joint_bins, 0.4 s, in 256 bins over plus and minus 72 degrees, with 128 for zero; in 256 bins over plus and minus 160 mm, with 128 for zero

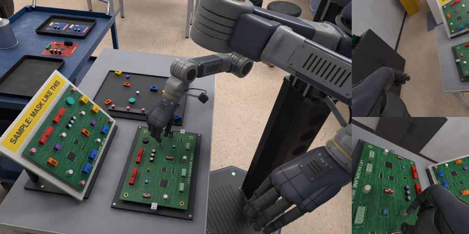R joints 0 -2 -21 105 7 -65 -12, 413 -40 52, 2 1 -100, 85 53 3, 9, tips 15 29 124, 16 62 124, 6 44 75, -10 40 66, -22 39 59. L joints -11 104 84 127 -71 -102 -114, 327 383 308, 0 0 -100, -100 0 0, 96, tips 15 12 123, 21 -106 124, 4 -106 125, -13 -107 122, -28 -104 102. Torso joints 709. Base. Camera 596 540 751, -26 -66 -70, -94 33 4

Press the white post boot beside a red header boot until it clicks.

129 130 129 136 130 117 127 32 128 128 128 127 129 128 128 128 128 128 128 128 128 128 128 129 128 128 128 128 127 127 255 128 128 128 128 128 128 128 128 128 128 128 128 128 128 128 128 128 128 128
